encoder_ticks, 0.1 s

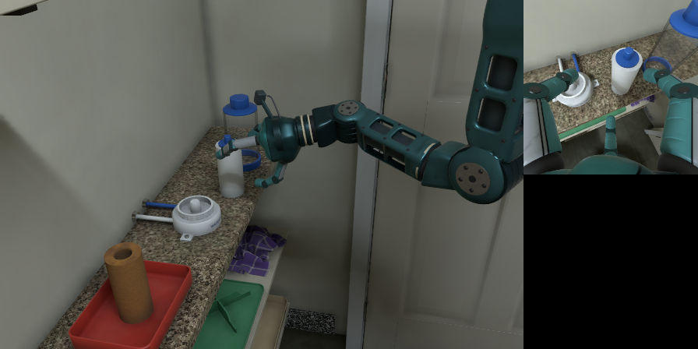R joints 20 -7 104 70 -50 63, 540 -57 128, 81 -11 -58, -40 -82 -41, 107, tips 0 -62 152, 54 31 153, -53 31 153. Torso joints 803. Base. Camera 60 717 608, 43 -75 -50, -88 -47 -5
2275,1974,3227,2844,1485,2761,107,0,-62,152,54,31,153,-53,31,153,803,0,0,2048

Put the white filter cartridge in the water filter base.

2320,1985,3218,2849,1468,2756,107,0,-62,153,54,31,153,-53,31,153,803,0,0,2048
